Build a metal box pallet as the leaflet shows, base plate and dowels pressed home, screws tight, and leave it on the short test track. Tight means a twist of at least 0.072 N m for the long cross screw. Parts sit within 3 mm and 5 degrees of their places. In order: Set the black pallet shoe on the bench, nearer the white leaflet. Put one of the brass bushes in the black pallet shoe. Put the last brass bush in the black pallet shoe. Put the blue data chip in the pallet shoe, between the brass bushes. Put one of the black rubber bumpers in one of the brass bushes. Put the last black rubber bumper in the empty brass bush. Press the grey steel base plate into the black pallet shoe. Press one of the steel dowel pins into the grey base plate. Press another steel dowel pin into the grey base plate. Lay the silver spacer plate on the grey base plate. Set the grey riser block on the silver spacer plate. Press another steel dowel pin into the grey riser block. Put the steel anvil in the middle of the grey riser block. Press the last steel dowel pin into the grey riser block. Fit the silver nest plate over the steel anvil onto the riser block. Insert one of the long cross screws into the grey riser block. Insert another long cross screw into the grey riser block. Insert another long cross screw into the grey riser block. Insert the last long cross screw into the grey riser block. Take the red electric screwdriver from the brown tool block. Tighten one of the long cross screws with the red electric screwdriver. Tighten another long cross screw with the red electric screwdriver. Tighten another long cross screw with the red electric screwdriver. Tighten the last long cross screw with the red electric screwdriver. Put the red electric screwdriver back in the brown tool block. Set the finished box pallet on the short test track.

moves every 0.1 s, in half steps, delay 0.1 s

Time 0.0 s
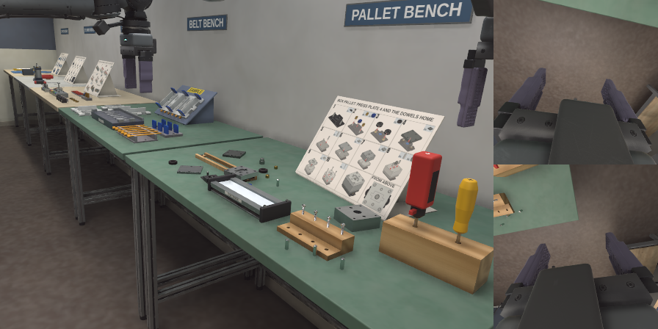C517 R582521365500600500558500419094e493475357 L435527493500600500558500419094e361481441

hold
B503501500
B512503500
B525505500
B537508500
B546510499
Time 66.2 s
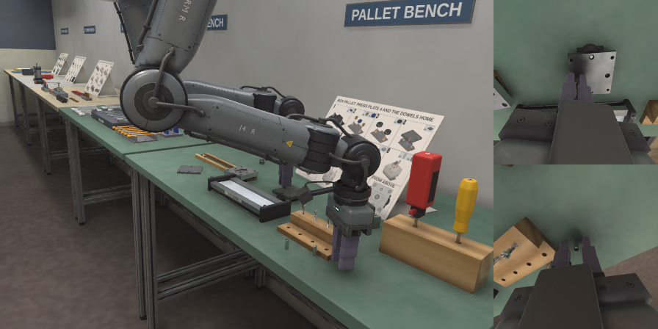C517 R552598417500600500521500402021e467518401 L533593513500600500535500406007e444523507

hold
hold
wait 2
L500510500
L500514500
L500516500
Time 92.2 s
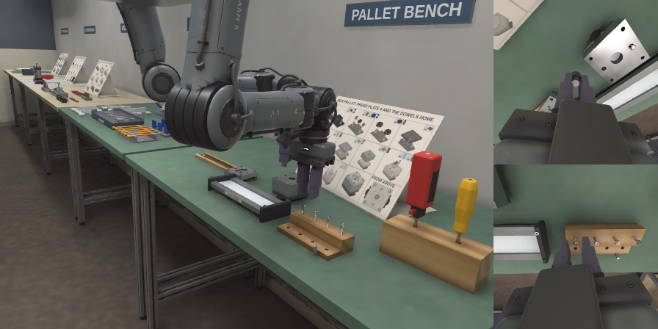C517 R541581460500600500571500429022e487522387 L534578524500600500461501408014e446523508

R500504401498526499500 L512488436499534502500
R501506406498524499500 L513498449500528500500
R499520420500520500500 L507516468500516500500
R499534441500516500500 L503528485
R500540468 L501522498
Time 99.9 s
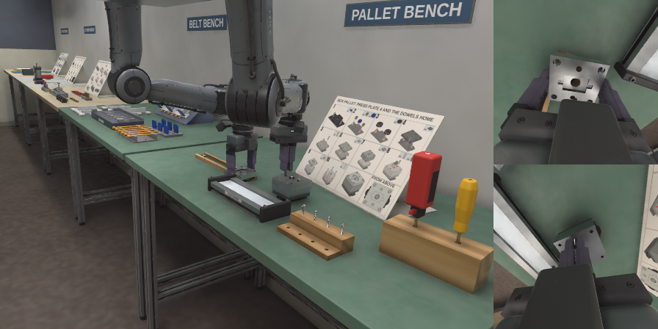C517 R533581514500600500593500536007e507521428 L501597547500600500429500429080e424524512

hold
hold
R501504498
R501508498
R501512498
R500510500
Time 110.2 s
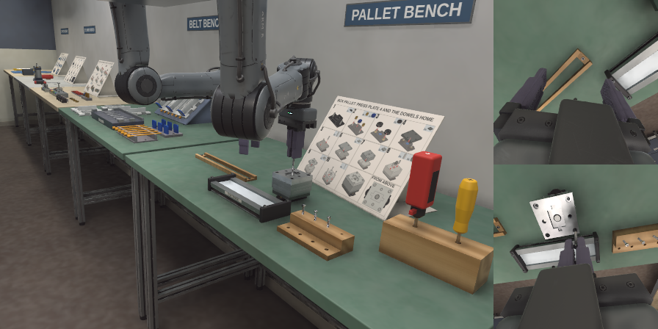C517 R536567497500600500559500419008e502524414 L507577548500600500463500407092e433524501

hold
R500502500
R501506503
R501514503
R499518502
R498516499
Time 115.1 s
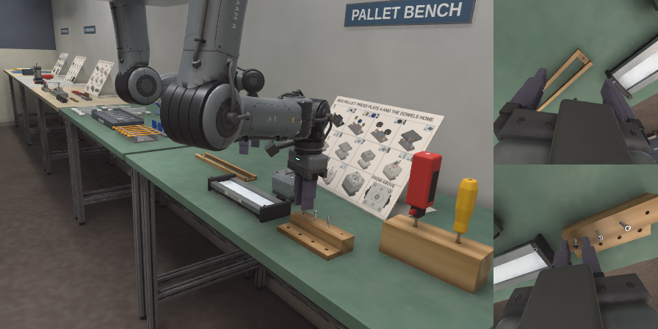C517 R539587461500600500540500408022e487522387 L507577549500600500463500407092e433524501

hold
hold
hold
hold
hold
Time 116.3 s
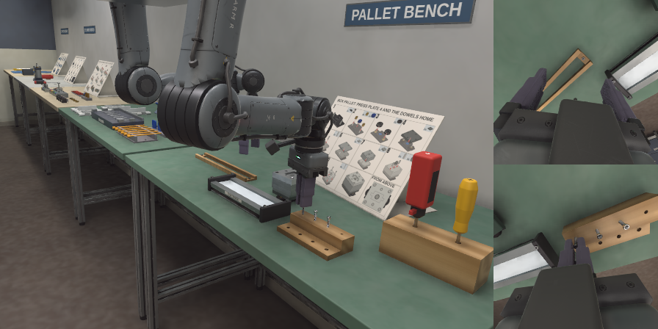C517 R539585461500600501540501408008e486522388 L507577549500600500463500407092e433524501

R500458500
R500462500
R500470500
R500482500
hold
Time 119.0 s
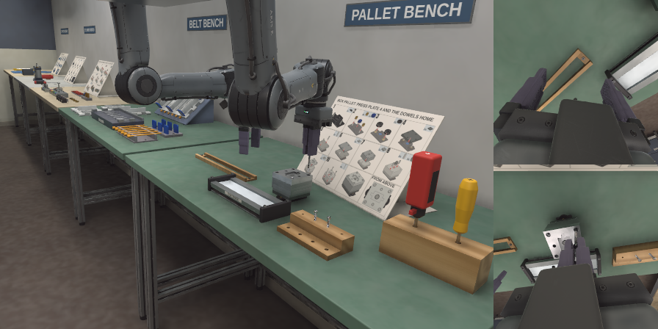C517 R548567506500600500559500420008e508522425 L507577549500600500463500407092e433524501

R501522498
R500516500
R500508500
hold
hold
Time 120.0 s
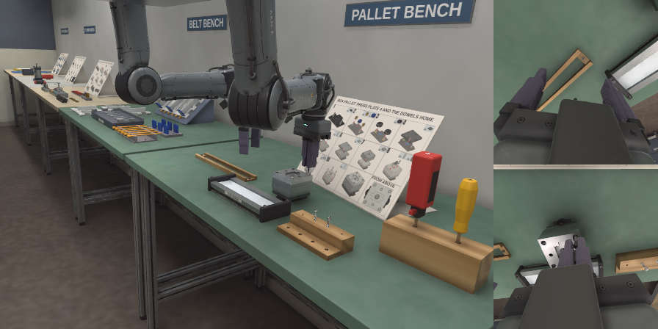C517 R548577506500600500559500420008e508522425 L507577549500600500463500407092e433524501

R500526500500500500510
R500514500
R502504501
hold
R500500500
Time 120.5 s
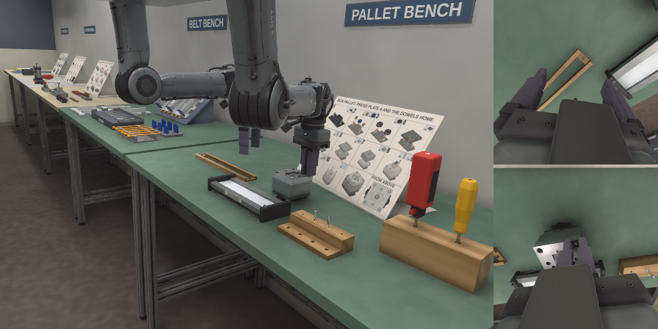C517 R548582506500600500559500419018e509522425 L507577549500600500463500407092e433524501

hold
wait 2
R500488490500502500504
R500478476
R498484450500506500500
R493496428500510500500
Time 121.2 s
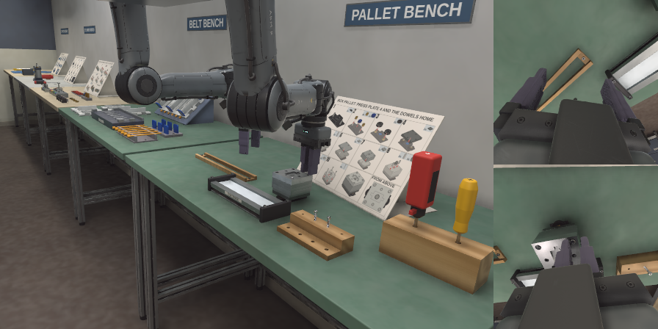C517 R548579504500600500559500419018e508522423 L507577549500600500463500407092e433524501

R492500412500512500500
R492500405500514500500
R493500403500514500500
R495500405500512500500
R493498406499512502500
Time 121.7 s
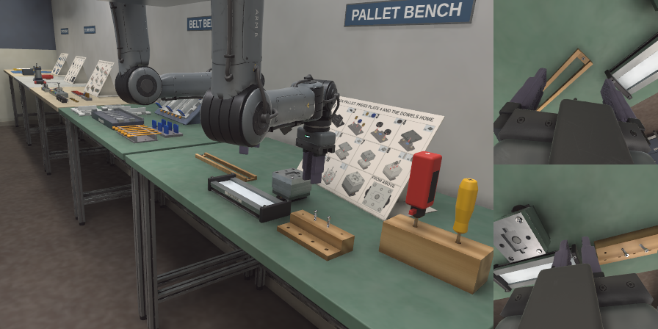C517 R546579480500600501549501413022e498525403 L507577549500600500463500407092e433524501

R492498408497514501500
R493500413498512499500
R496502425500510500500
R496512449500508500500
R498520474
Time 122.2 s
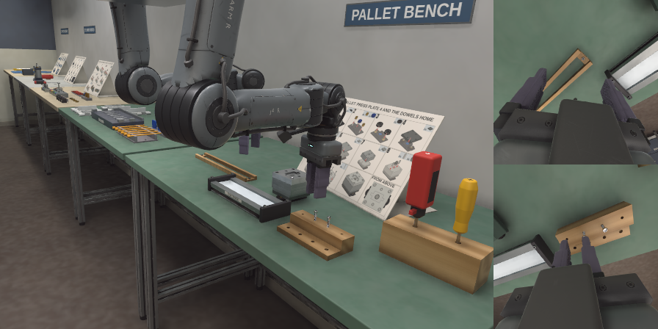C517 R544578456500600501538501408022e484522388 L507577548500600500463500407092e433524501

R500516490
hold
hold
hold
R502502504
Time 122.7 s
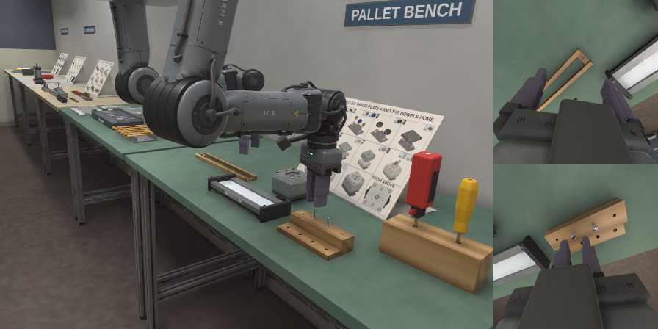C517 R544581452500600500537500407022e481521387 L507577549500600500463500407092e433524501

R504508505
R504516505
R501522503
R500522500
R498518499
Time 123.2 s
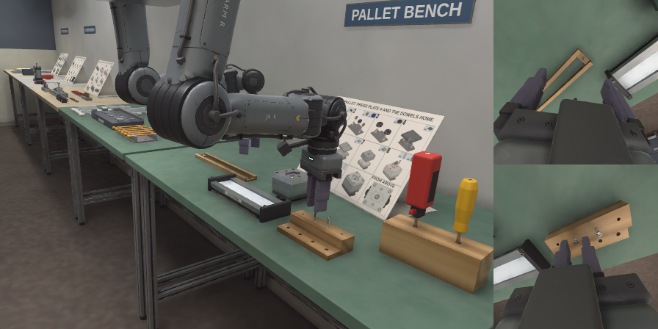C517 R545585453500600500537500407022e482521388 L507577549500600500463500407092e433524501

R500510500
R500504500
hold
R500500500500500500478
hold
hold
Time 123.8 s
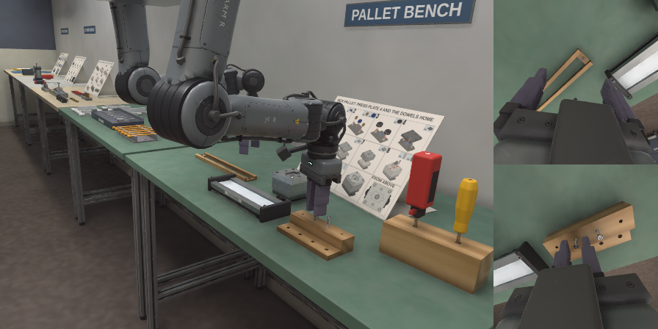C517 R545587453500600500537500407022e482521388 L507577549500600500463500407092e433524501

hold
hold
hold
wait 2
R500486500
R500472500
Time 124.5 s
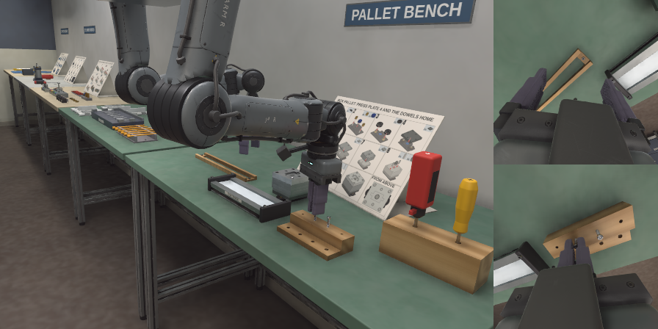C517 R545587453500600500537500407008e482521388 L507577549500600500463500407092e433524501

R500462500
R498460499
R500462500
R500470500
R500482500
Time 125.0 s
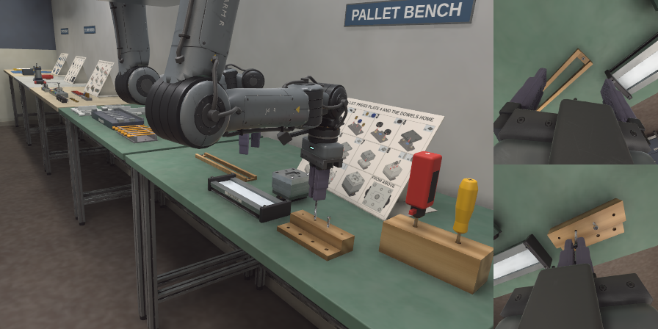C517 R544577453500600500537500407008e482521387 L507577549500600500463500407092e433524501

R500494500
hold
hold
R497488512500498500500e503502507
R492476526500494500500e511506512
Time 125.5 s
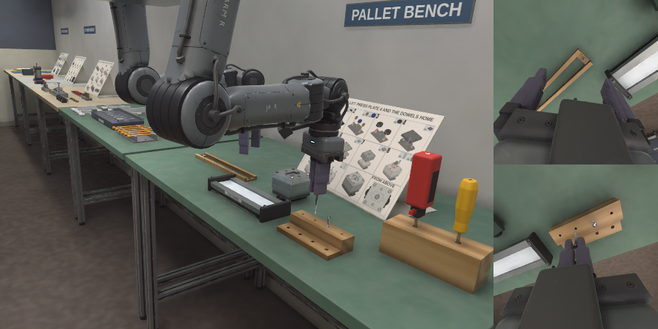C517 R544575453500600500537500407008e482521387 L507577548500600500463500407092e433524501

R483476554500486500500
R476484578500480500500 L500500500
R472486592499476502500
R468486597499474502500
R467486598502474501500
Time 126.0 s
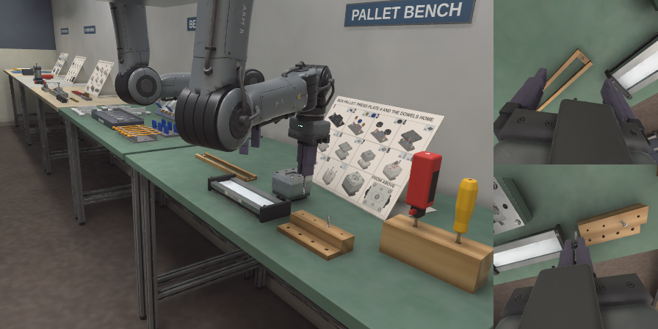C517 R539570469500600500550500413008e491524394 L507577548500600500463500407092e433525501

R468486597502474501500
R468484597502474501500
R471484596500474500500
R472486592500476500500
R474490581502480501500
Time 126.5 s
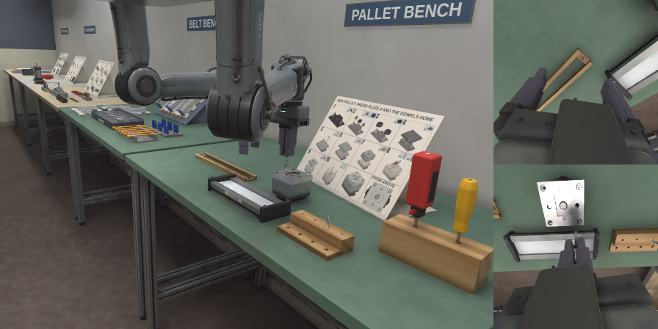C517 R530565499500600499572499431008e500525413 L507577549500600500463500407092e433525501

R482504555502486501500
R490516529500492500500
R495512511
hold
R500500500
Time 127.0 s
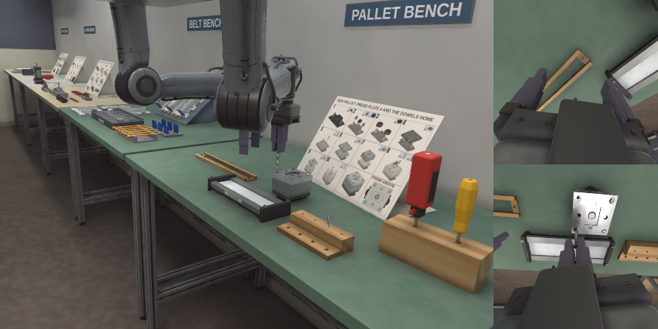C517 R526567510500600499578500437008e502523424 L507577548500600500463500407092e433525501

hold
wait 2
R501512498
R501522498
R501522498
R500516500503498499500
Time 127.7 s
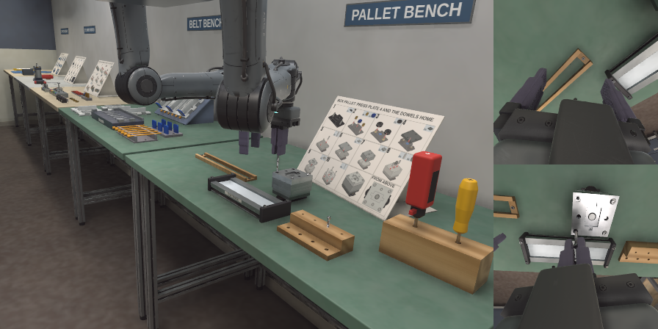C517 R526569510500600499578500437008e502523423 L507577549500600500463500407092e433525501

R500510500
R500502500500500500500
hold
hold
R500514500
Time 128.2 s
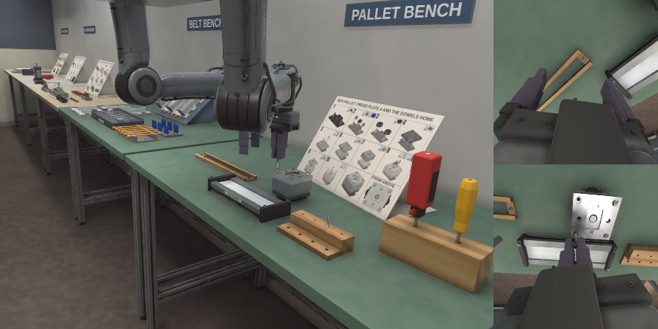C517 R526571510500600500578500438008e502523423 L507577548500600500463500407092e433525501

R500528500
R502532501
R502530501
R500530500
R500528500500500500510
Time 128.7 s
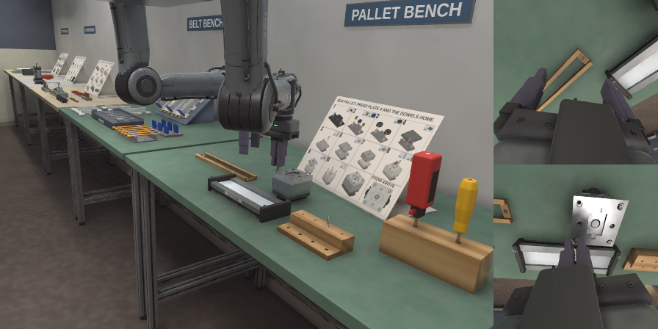C517 R527578510500600500578500438008e503523423 L507577549500600500463500407092e433525501

R500516500
hold
hold
hold
hold
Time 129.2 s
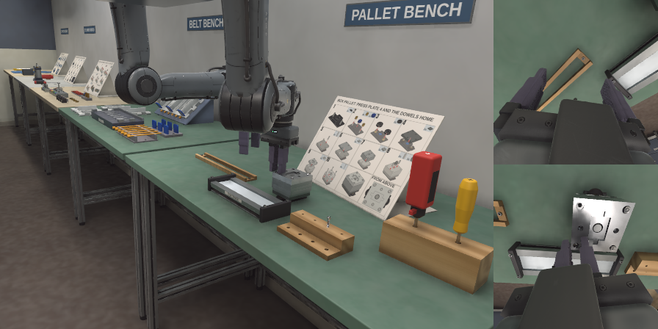C517 R527582510500600500578500438018e504523423 L507577549500600500463500407092e433525501

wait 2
R502482497500500500504
R506464487500502500500
R515474460500514500500
R524492432500524500500
R529504414500530500500
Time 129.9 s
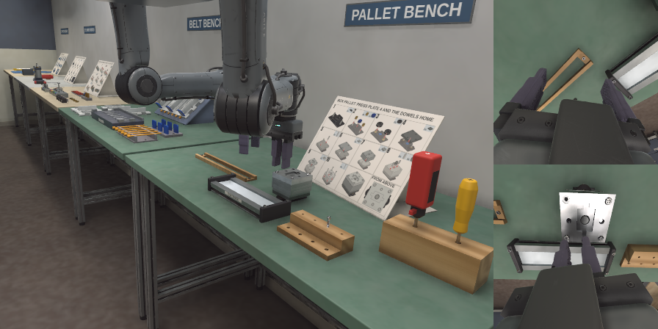C517 R529577504500600500574500432022e502524419 L507577549500600500463500407092e433525501

R534508407500532500500
R535508405500532500500
R535508405498532499500
R535508405498532499500
R535508405500532500500
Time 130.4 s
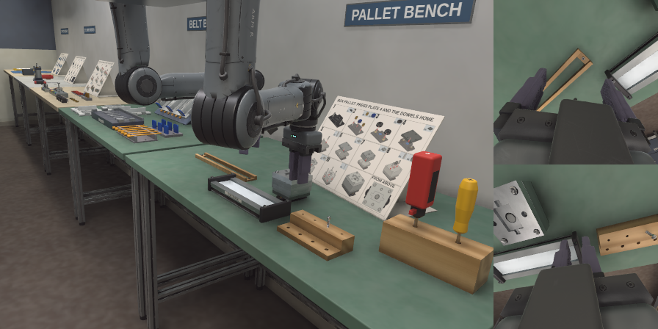C517 R538578478500600500550500413022e496525400 L507577549500600500463500407092e433525501

R535508405500532500500
R533508409498532499500
R531508415498530499500
R529508421500526500500
R522506440500520500500
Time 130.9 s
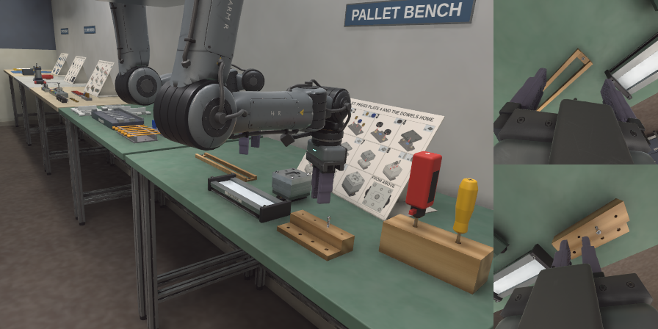C517 R547580455500600500524500403022e484522389 L507577548500600500463500407092e433525501

R515504460498514499500
R509502480
hold
R500500500500500500500
hold
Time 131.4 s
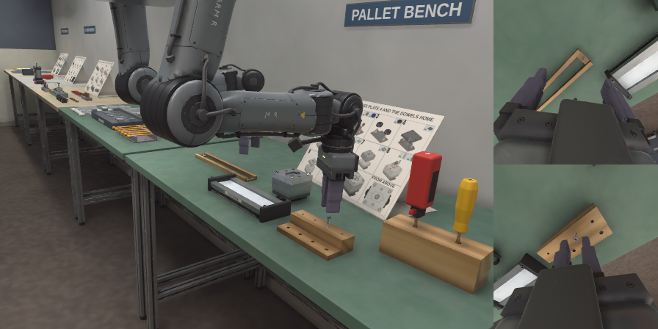C517 R551581445500600500514500401022e479521389 L507577548500600500463500407092e433525501

hold
R500512500
R500524500
R501526503
R502522501
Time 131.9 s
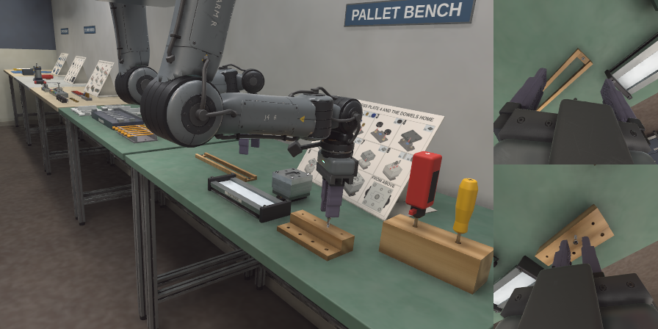C517 R551585445500600500513500401022e479521389 L507577549500600500463500407092e433525501

R500514500
hold
hold
R500498500500500500478
hold
hold
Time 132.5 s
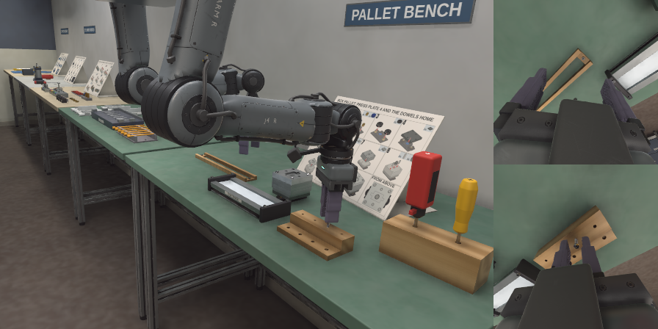C517 R551587445500600500513500401022e480521390 L507577549500600500463500407092e433525501

hold
hold
hold
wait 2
R500488500
R500472500
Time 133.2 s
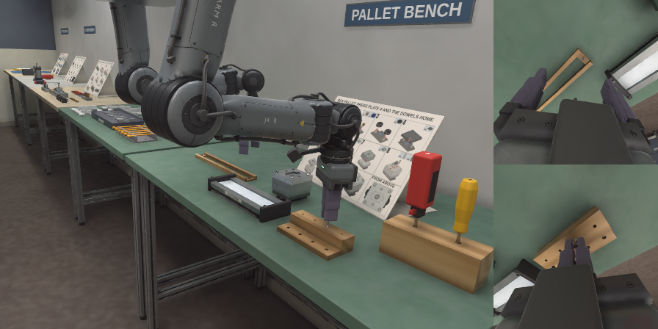C517 R551587445500600500513500401008e480521390 L507577549500600500463500407092e433525501

R500462500
R500458500
R500462500
R500470500
R500484500
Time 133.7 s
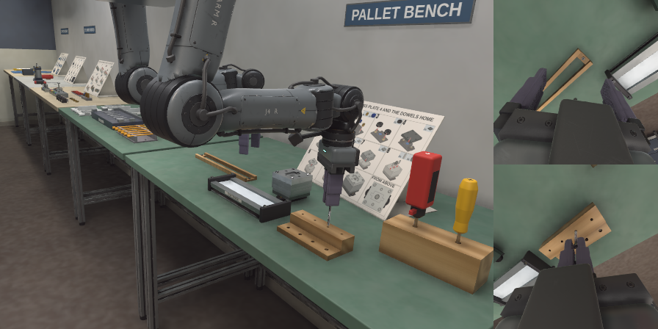C517 R551577445500600500513500401008e480521389 L507577549500600500463500407092e433525501

hold
hold
R498478506e498500506
R498458518500498500500
R492466550500490500500
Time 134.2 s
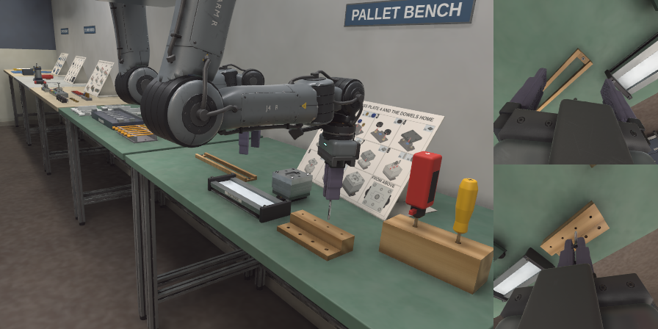C517 R550575445500600500514500401008e480521389 L507577548500600500463500407092e433525501

R489482584500484500500
R486490602500480500500
R483492607502478501500
R482492609502480501500
R482492609500480500500
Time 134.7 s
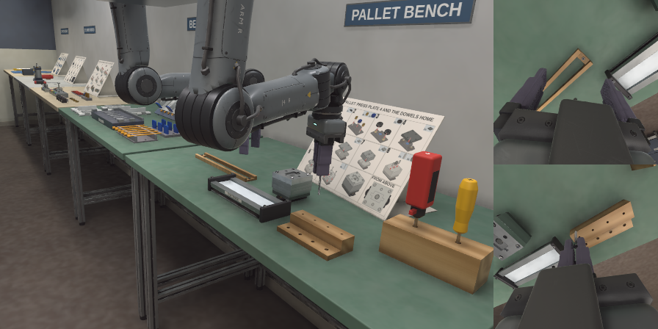C517 R547568468500600500528500404008e492524396 L507577549500600500463500407092e433525501

R482492609500478500500
R482492609502478501500
R482492609502480501500
R483492607502480501500
R485490601502480501500
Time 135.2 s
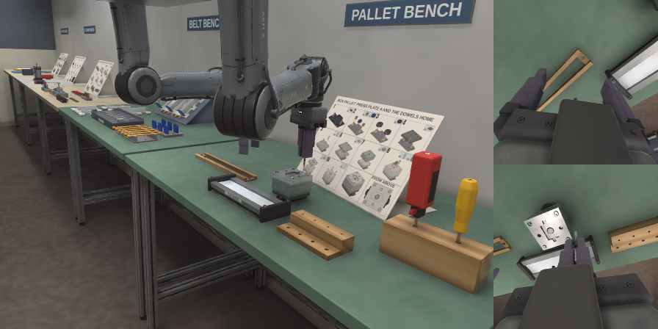C517 R542566498500600500547500412008e504524417 L507577549500600500463500407092e433525501

R486494592500482500500
R490506565500486500500
R494516537503492499500
R497514512
hold
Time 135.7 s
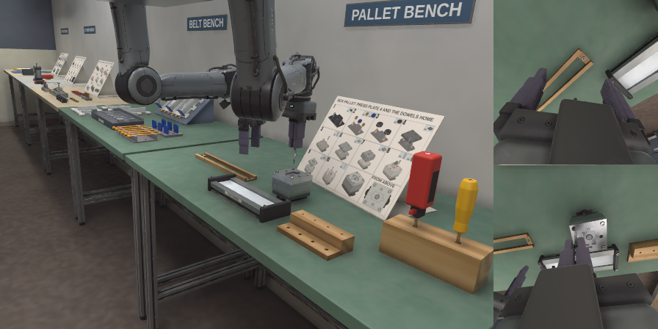C517 R539566519500600500559500419008e509519434 L507577549500600500463500407092e433525501

hold
hold
R500512500
R500522500
R500522500
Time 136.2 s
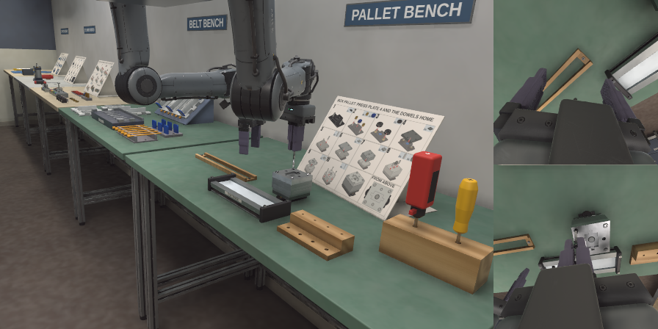C517 R539569519500600500559500420008e509519434 L507577549500600500463500407092e433524501

R500516500
hold
R500502500
hold
hold
R501512498
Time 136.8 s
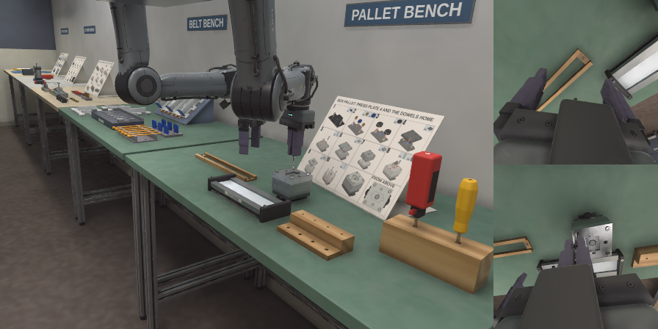C517 R539571519500600500559500419008e509519433 L507577549500600500463500407092e433524501

R501526498
R500532500
R500532500
R500530500500500500500
R500526500500500500510
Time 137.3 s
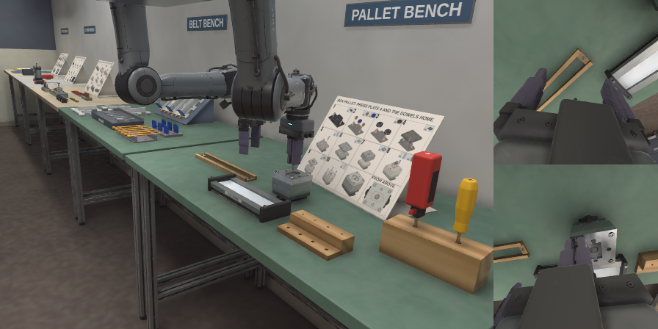C517 R539579519500600500559500419008e509519433 L507577549500600500463500407092e433524501

R500516500
hold
hold
hold
hold
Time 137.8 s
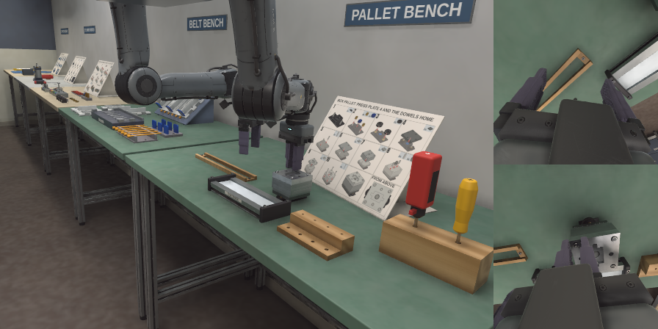C517 R539582519500600500559500420018e509519433 L507577549500600500463500407092e433524501

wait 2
R500496500 L500498500
R500488500e501486503 L500488500e504486501
R500474500e501470503 L500474500e503472502
R502462501e501460503 L502460501e500462500
R500452500e499460502 L500452500e502460497
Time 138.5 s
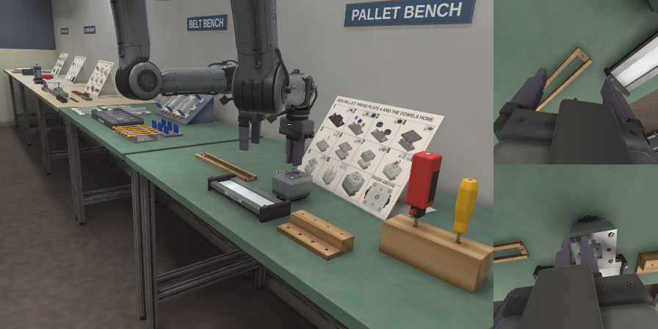C517 R539578519500600500559500419018e509516433 L507574549500600500463500407092e434521501

R500448500e500460500 L498450499e503458495
R500456500e500460500 L500456500e501460498
R500462500e499460502 L500460500e501460503
R498460499e499460502 L500458500e502460501
R500458500e502460501 L500460500e500460500
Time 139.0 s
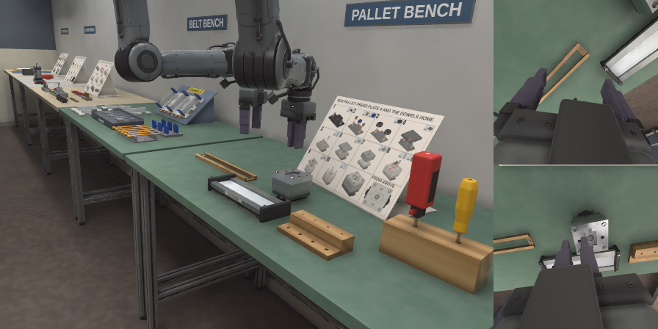C517 R539565519500600500559500420018e509505433 L507560549500600500463500407092e434510500

R500460500e502460501 L500462500e499460502
R500460500e499458502 L500460500e499460502
R500462500e499458502 L500460500e499460502
R500460500e502460501 L500460500e502460501
R500460500e502460501 L500462500e502460501
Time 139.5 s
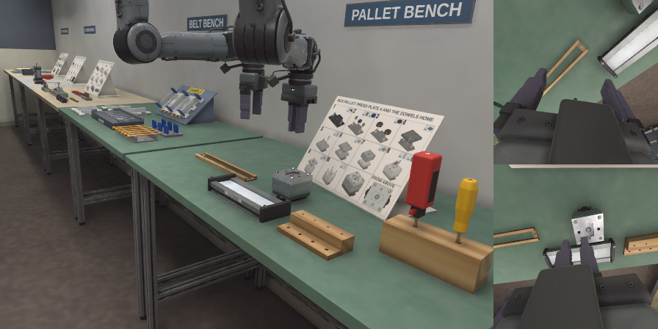C517 R539553519500600500559500420018e509493433 L507549549500600500463500407092e434499500

R500468500e501460503 L500468500e497460505
R500482500e501468503 L499482502e494470508
R500494500 L498494499
hold
hold
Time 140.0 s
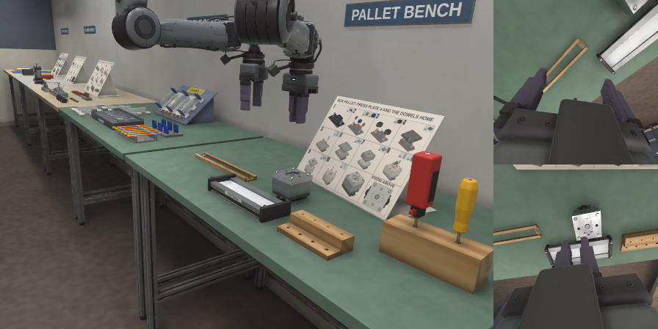C517 R539548519500600500559500419018e509485434 L507543549500600500463500407092e433490501

hold
hold
B500501500
B500505500
B500508500
B500507500
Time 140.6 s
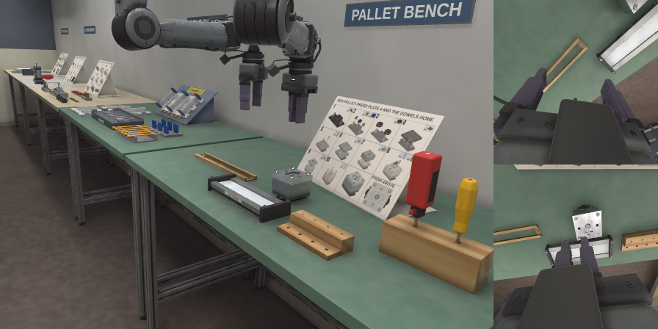C517 R539547519500600500559500419018e509485434 L507543549500600500463500407092e433490502

hold
hold
hold
hold
hold
R510498485500508500540 L503508488500492500500
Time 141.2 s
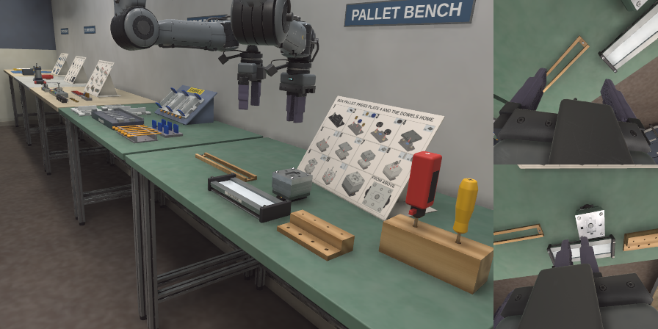C517 R537547521500600500559500419018e508485436 L505543551500600500463500407092e432490503

R521496466500516500540 L506514473500484500500
R531496446500524500540 L509522455500476500500
R538494436500532500539 L511528447500470500500
R544494428500534500500 L513532441500466500500
R546494425500536500500 L514532440500464500500
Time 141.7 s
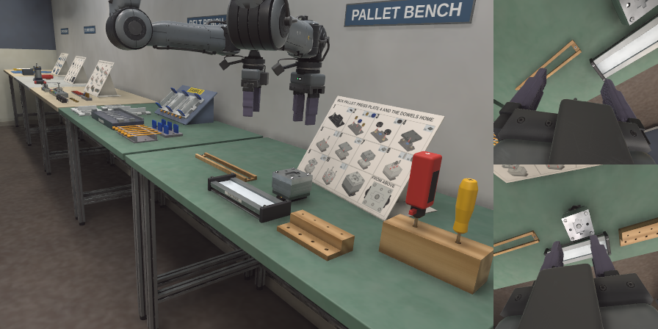C517 R544546510500600501544500410054e507488428 L508548542500600500480500402092e427491505

R546494425498536499500 L513534439500464500500
R546492425498536499500 L515534438500464500500
R546492425500536500500 L515532438498464499500
R546494425500536500500 L515532438498464499500
R546494425500536500500 L513534439500464500500
